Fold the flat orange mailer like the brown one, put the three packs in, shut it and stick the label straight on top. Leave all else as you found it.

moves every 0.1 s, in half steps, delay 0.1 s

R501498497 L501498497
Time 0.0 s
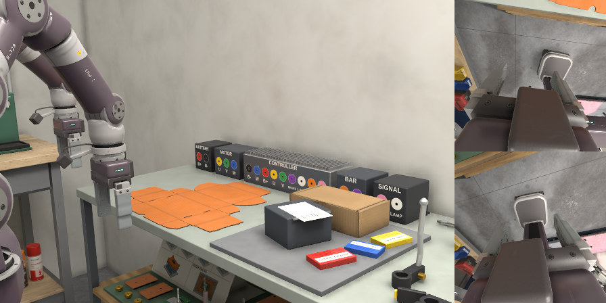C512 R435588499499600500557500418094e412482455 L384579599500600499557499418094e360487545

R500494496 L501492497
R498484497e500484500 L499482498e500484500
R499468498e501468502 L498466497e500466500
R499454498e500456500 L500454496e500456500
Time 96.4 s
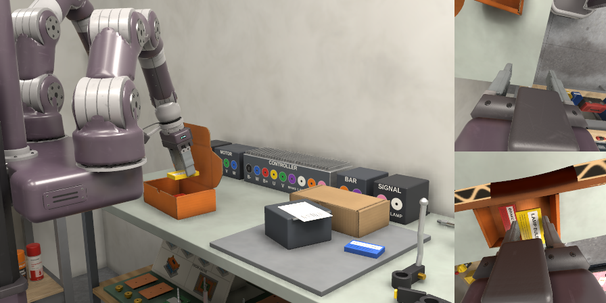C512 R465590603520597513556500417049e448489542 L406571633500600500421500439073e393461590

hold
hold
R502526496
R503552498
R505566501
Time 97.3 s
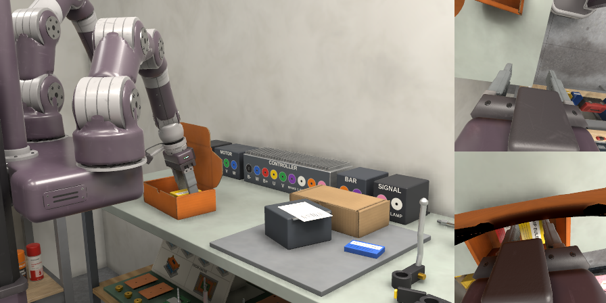C512 R466606604520597513556499417049e449501547 L407571634500600500421500439073e393461590

R501534497
R501516497
R501504497
hold
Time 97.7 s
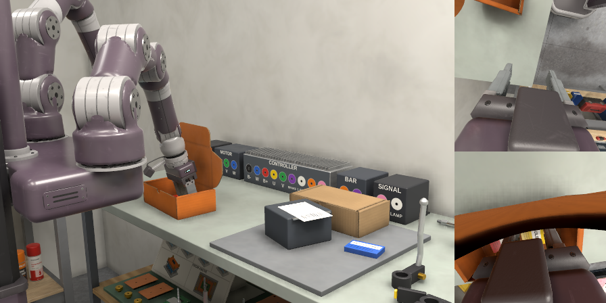C512 R467614604520597513556499417049e449508549 L406571633500600500421500439073e393461590

hold
R501500497501500502513
hold
hold
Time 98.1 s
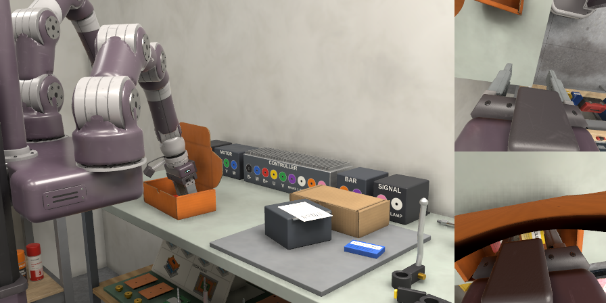C512 R467615604520597513556500417062e450508549 L406571633500600500421500439073e393461590

R499498498
R498472497
R494430494
R493400488
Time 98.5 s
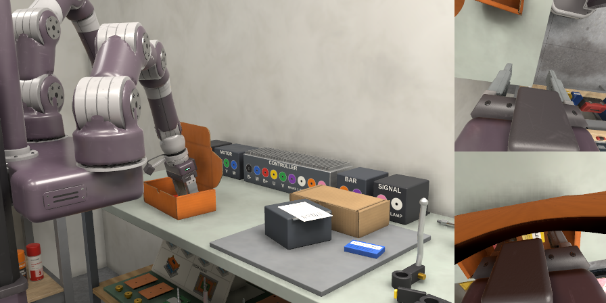C512 R466608604520597514556500417062e449502547 L407571634500600500421500439073e393461590

R495392480
R509408462499500498500
R528436434
R541466414
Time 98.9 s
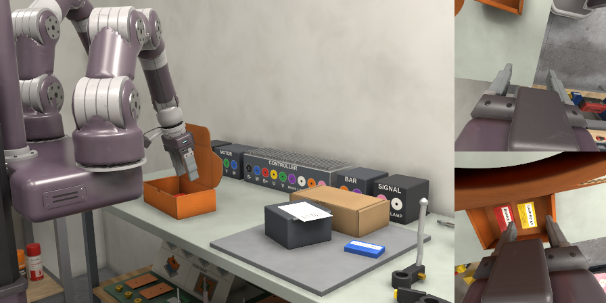C512 R467591598520597514556501417062e449489541 L406571633500600500421500439073e393461590

R550486404
R552496401
R553498398498502501500
R555500401498512501500
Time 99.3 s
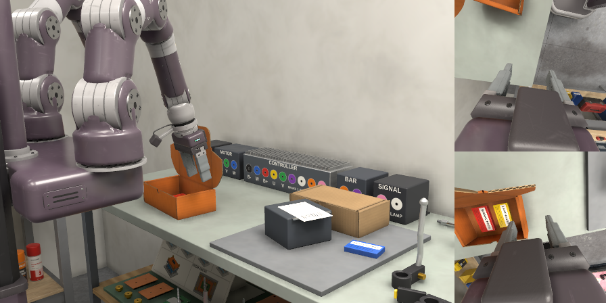C512 R479588576520597514556501417062e455477526 L407571633500600500421500439073e393461590

R561500404498526501500
R570500411499536503500
R579498422499538503500
R589498430498538504500
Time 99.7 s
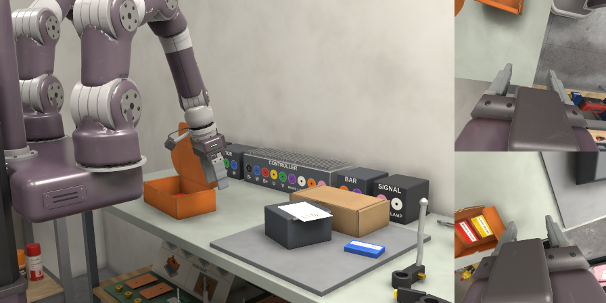C512 R493588558520597510536502407062e462474518 L406571633500600500421500439073e393461590

R593498434497538502500
R595498437498538501500
R594498439498538501500
R594498439499540503500
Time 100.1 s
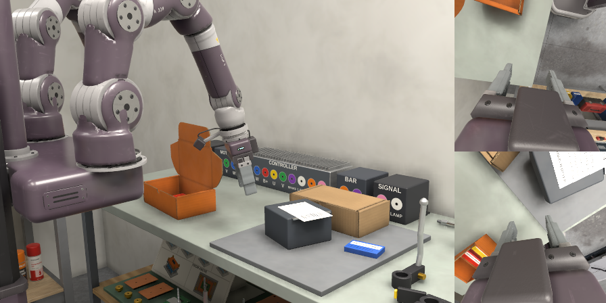C512 R512588545519598504509502400062e473475513 L407571633500600500421500439073e393461590

R594498439499538503500
R595498437498538501500
R595498437498538501500
R594498439498538501500
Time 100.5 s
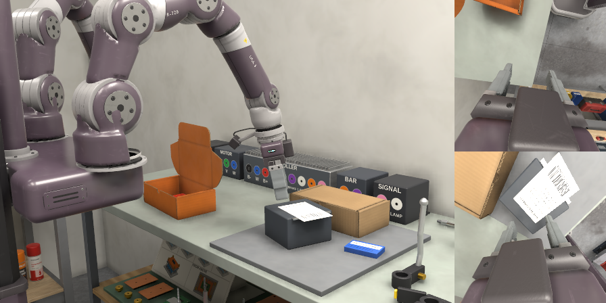C512 R532588532517599498481502402062e484478508 L407571633500600500421500439073e393461590

R594498439500538500500
R594498439501540502500
R594498439499540503500
R594498439498538501500
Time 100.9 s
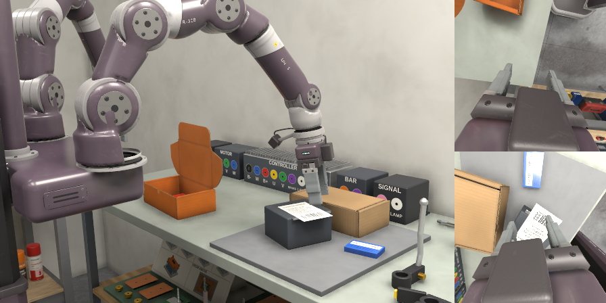C512 R552588520513599494454501411062e496484503 L407571633500600500421500439073e393461590

R594498439498538501500
R573498451500530500500
R536498474
R508498493499504498500
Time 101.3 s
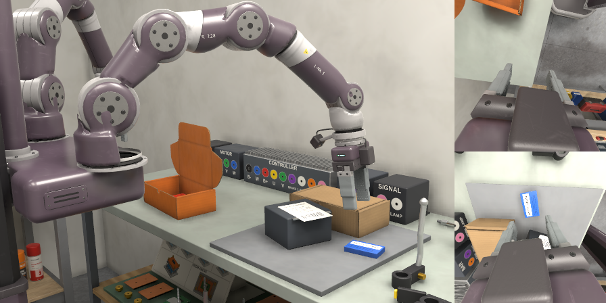C512 R566588510510599492437500422062e505491498 L407571633500600500421500439073e393461590

hold
hold
R505524492500500500504
R508552486
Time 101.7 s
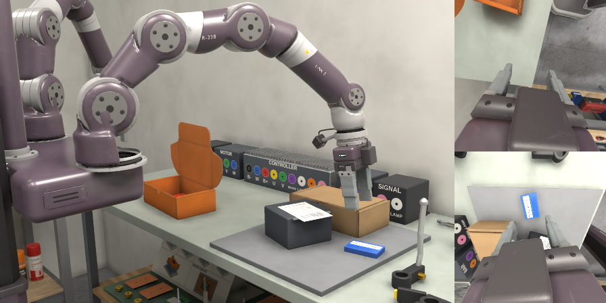C512 R566590510511599491437500422062e506493498 L406571633500600500421500439073e393461590

R508566486
R508566490
R506564491
R505562492
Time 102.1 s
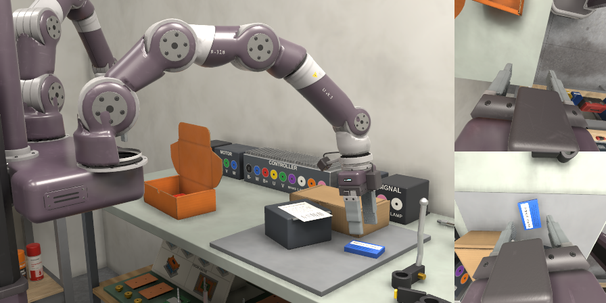C512 R568604508510599491437499422066e510504498 L407571633500600500421500439073e393461590

R504548495
R502532496
R501516497
hold
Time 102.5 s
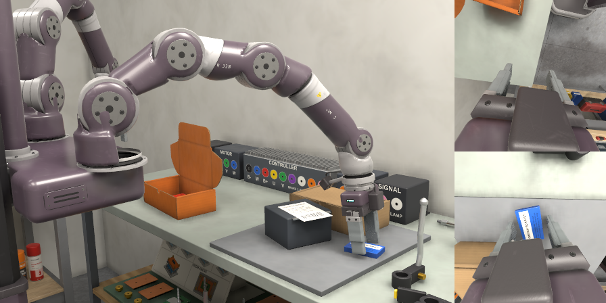C512 R569612507510599491437499422066e512510498 L407571633500600500421500439073e393461590

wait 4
R497498499
hold
hold
R497498499500500500495
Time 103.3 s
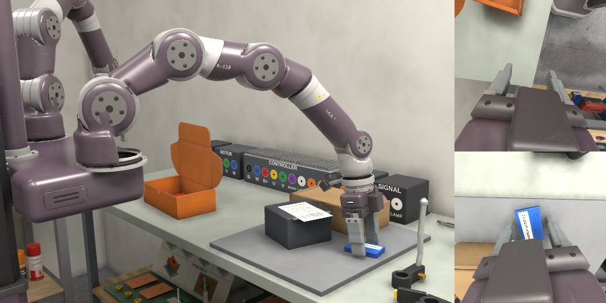C512 R569613507511599491437500422066e512510498 L407571633500600500421500439073e393461590

hold
R497498499500500500495
hold
R499498498500500500495
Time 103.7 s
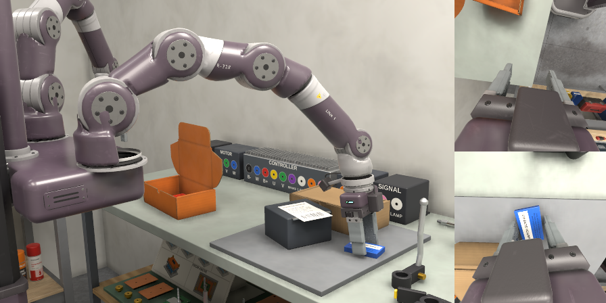C512 R569613507511599491437500422056e512510498 L407571633500600500421500439073e393461590

hold
R499498498500500500495
hold
R497498499502500499495
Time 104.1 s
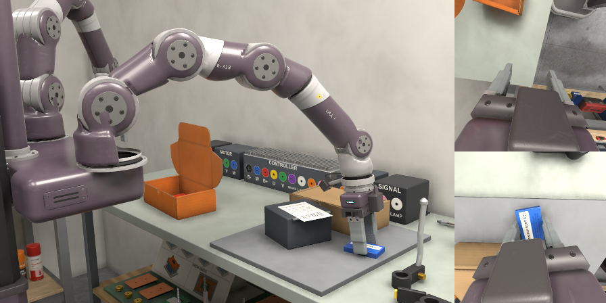C512 R569613507510599491437499422048e512510498 L407571633500600500421500439073e393461590

hold
R497496499
R499490498
R500478500
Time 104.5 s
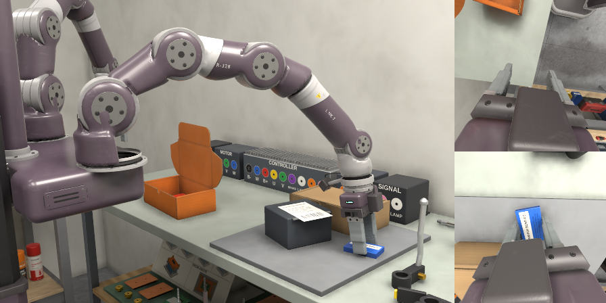C512 R569612507511599492437500422047e512510498 L407571633500600500421500439073e393461590

R500454500
R497432499
R496424498498500501500
R497422499
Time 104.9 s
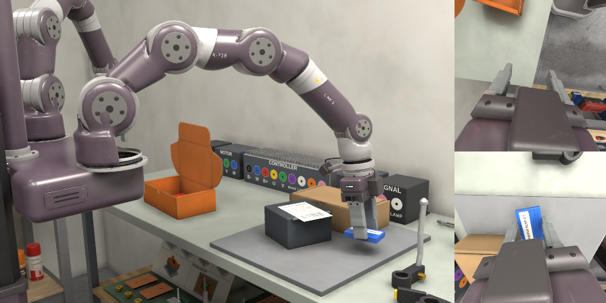C512 R569600507511599491437500422047e509500497 L407571633500600500421500439073e393461590

R497422499
R497428499
R499454498
R499482498
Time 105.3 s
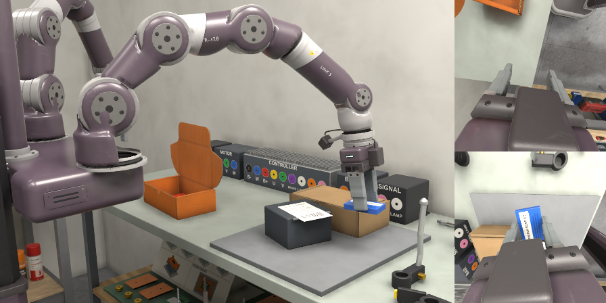C512 R569587507511599491437500422047e506493497 L407571633500600500421500439073e393461590

hold
hold
hold
hold
B498503499
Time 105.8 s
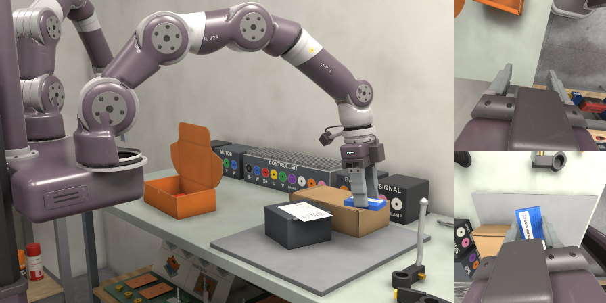C512 R569586507511599491437500422047e506492497 L407571633500600500421500439073e393461590

B494511497
B487524494
B481536491
B476545489
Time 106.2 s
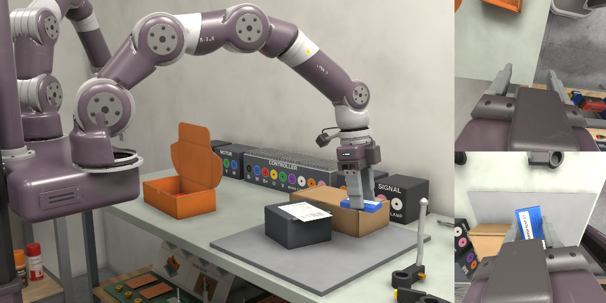C512 R563587507510599491436499423047e496491499 L403571635499600501420500440073e385461594

B473551488
B471554487
B472554487
B474550487
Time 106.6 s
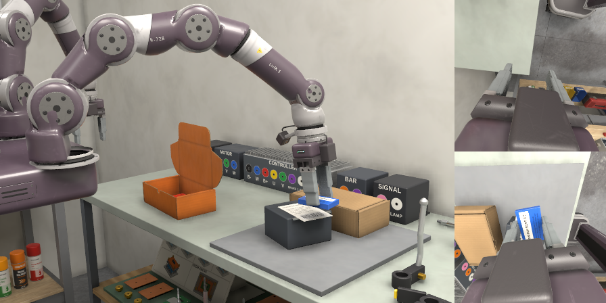C512 R541586511510599490434500425047e478491504 L385571645500600500418500443073e370461602

B477543489
B482534492
B488523495
hold
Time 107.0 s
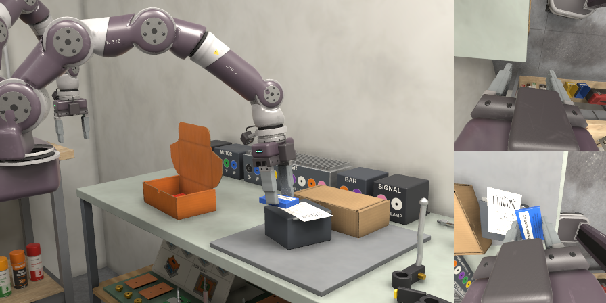C512 R522585516510599490431500427047e459492510 L370572654500600500416500445073e354461612

hold
hold
hold
hold
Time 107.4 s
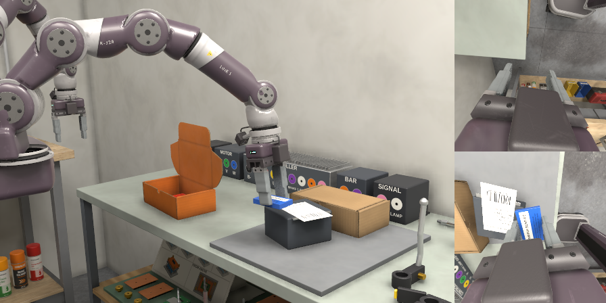C512 R521587515509599490431499428047e457492511 L370571654500600500416500446073e352461613

hold
hold
hold
hold
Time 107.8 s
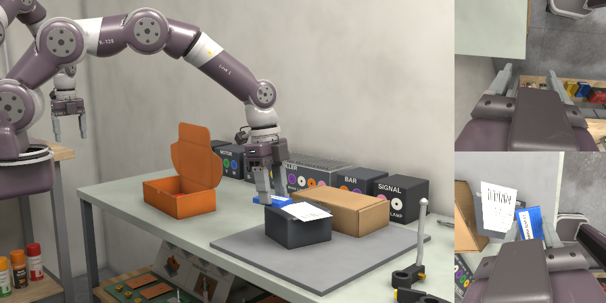C512 R520586516510599490431500427047e457492511 L368571655500600500416500446073e351461613

hold
R471500534500480500500 L530498507
R443500567500460500500 L559498516
R433500583500452500500 L573500521500498500500
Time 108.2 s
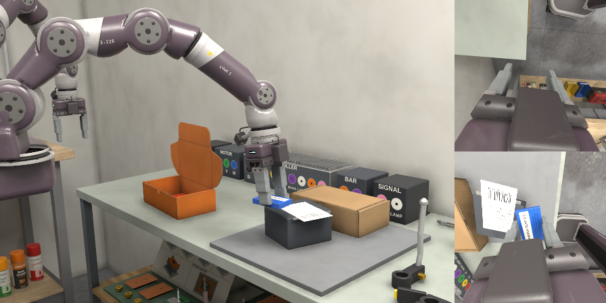C512 R516586521511599491439500421047e453489514 L373571656500600500416500446073e355463614

R434502584501452502500 L573500521
R433502583501450502500 L575498520
R432502581501450502500 L576498517
R432502581501452502500 L576498517501498497500
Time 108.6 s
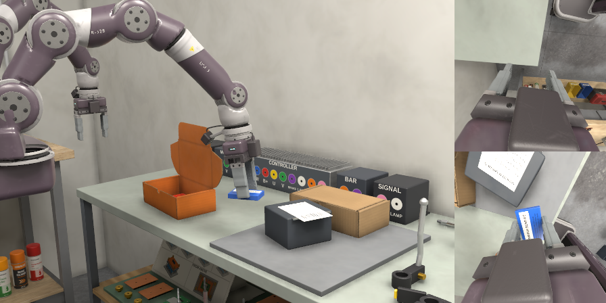C512 R505587537513599495466499406047e447485520 L387571660499600500416499445073e361466617

R433502583501452502500 L574500518
R433502583501450502500 L575500520
R436502583501450502500 L570498519
R440502586503452501500 L544498511
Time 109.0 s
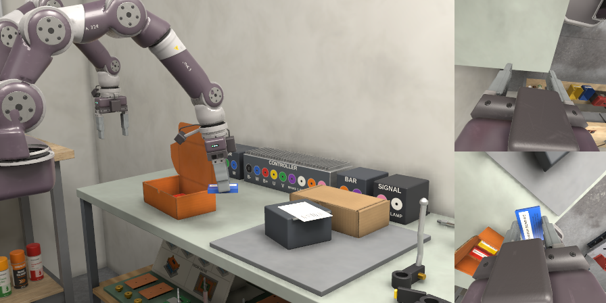C512 R489588557514599500506499400047e439482531 L405571664499600500417500444073e372473621

R440502586503452501500
R441500587502450499500
R443500588500452500500
R445502590501462502500 L499498498
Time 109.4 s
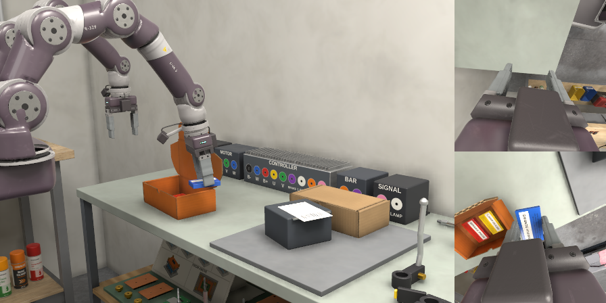C512 R479589573513599505537499407047e434482537 L409571665500600500417500444073e373474621

R445502590503472501500 L502498499500498500500
R445502590503484501500
R445502590
R443502588
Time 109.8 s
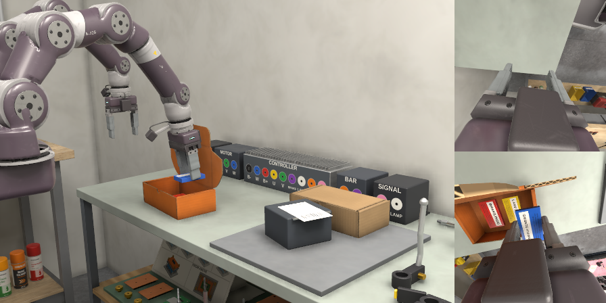C512 R466590595511599507556500417047e427487550 L410571665500600500417500444073e373474621

R448500583 L498498497
R468498552
R489498516
R499498498
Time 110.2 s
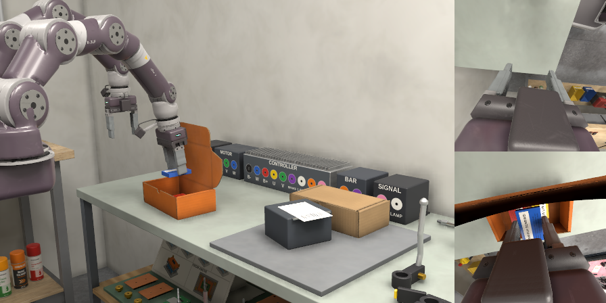C512 R458590609511599508556500417047e424491556 L409572665500600500417500444073e373474621

hold
hold
hold
L497498499
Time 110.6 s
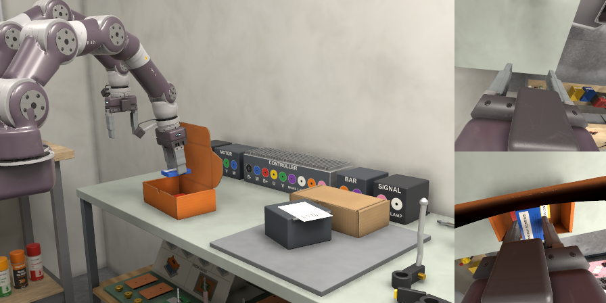C512 R458590609511599508556500417047e424491556 L409571665500600500417500444073e373474621

hold
hold
hold
R500534500
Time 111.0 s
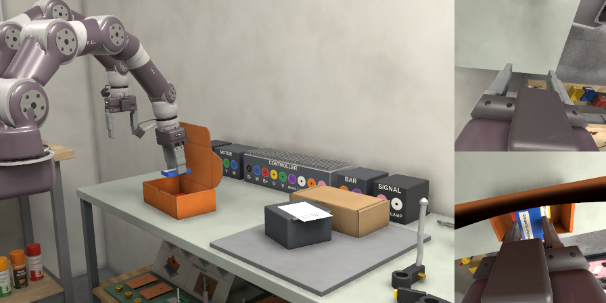C512 R458590609511599508556500417047e424491556 L409571665500600500417500444073e373474621

R502570503
R505586504
R507580503
R505560501
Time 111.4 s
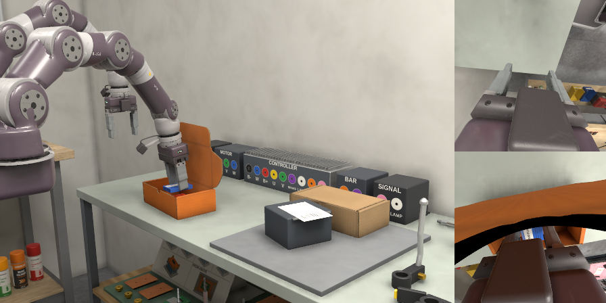C512 R459607610511599507556500417047e426503560 L409572665500600500417500444073e373474621

R502538499
R498516497
R498504497
hold
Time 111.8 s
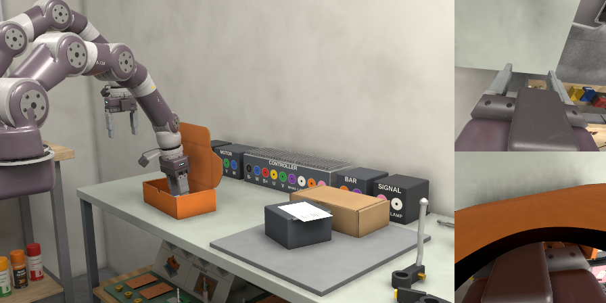C512 R459612610511599508556500417047e427507561 L409571665500600500417500444073e373474621

hold
R501500497500500500513 L501498497500500500477
hold
hold
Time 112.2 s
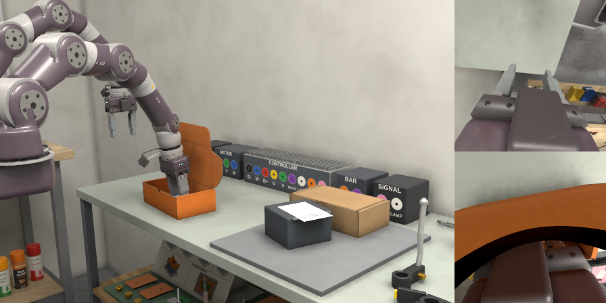C512 R459612610511599508556500417060e427507561 L409571665500600500417500444050e373474621

hold
R498484497 L501494490508502493500
R494458494498500501500 L508490479522504482500
R492438491 L513484471534506475500
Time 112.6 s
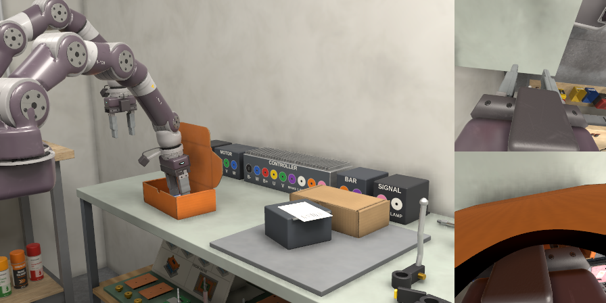C512 R459608610511599507556500417060e426504561 L410571664506600507417509445050e371470618

R490434487499500503500 L514482468536508471500
R486442481 L514484468533510470500
R480456470497500502500 L515486470533508470500
R473474460497500502500 L517486471533508470500
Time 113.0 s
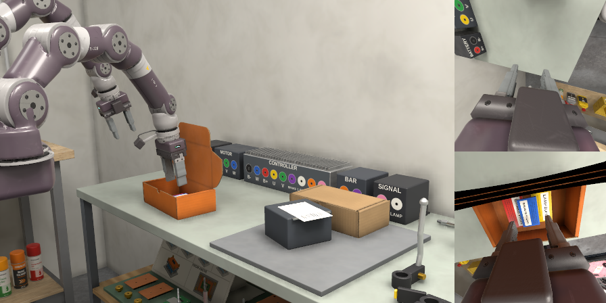C512 R456597607510599507556500417060e425496558 L412568658526593528419536455050e366465609

R467490450498500504500 L516486469532508469500
R469506449 L516486469532508469500
R477524458498500504500 L516484469534508468500
R485532472 L518486468534508468500
